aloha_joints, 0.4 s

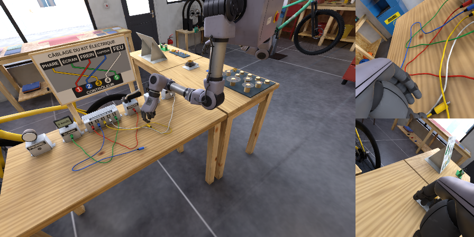R joints -12 26 133 18 -82 18, 400 -330 214, 0 2 -100, 100 0 0, 96, tips 15 -12 123, 26 106 124, 5 106 125, -16 106 122, -40 102 103. L joints -9 10 103 -24 -96 94, 337 423 77, 2 -5 -100, 8 -100 5, 23, tips 15 -28 125, 22 -66 126, 5 -66 126, -11 -40 66, -27 -38 60. Torso joints 619. Base. Camera -300 865 672, 53 -57 -63, -77 -64 -7
[-0.159, 0.173, 1.797, -0.427, -1.675, 1.643, 0.24, 0.015, -0.028, 0.125, 0.022, -0.066, 0.126, 0.005, -0.066, 0.126, -0.011, -0.040, 0.066, -0.027, -0.038, 0.060, -0.209, 0.451, 2.330, 0.311, -1.427, 0.322, 1.00, 0.015, -0.012, 0.123, 0.026, 0.106, 0.124, 0.005, 0.106, 0.125, -0.016, 0.106, 0.122, -0.040, 0.102, 0.103, 0.619, 0.000, 0.000, 0.000]

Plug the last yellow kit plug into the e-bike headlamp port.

[-0.123, 0.181, 1.617, -0.357, -1.526, 1.685, 0.24, 0.015, -0.029, 0.125, 0.022, -0.067, 0.126, 0.005, -0.065, 0.125, -0.011, -0.040, 0.066, -0.027, -0.038, 0.059, -0.209, 0.451, 2.330, 0.311, -1.427, 0.322, 1.00, 0.015, -0.012, 0.123, 0.026, 0.105, 0.124, 0.005, 0.106, 0.125, -0.016, 0.106, 0.122, -0.040, 0.102, 0.103, 0.619, 0.000, 0.000, 0.000]
